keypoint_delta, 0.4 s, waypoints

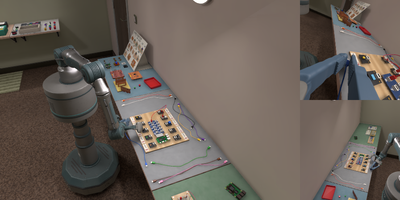R -186 1026 1184, 15 40 90, 98 -20 -7, 9. Base. Camera 1063, -2 58 81, 100 3 0

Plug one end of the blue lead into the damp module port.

R506426501513533480505540477 B500500500
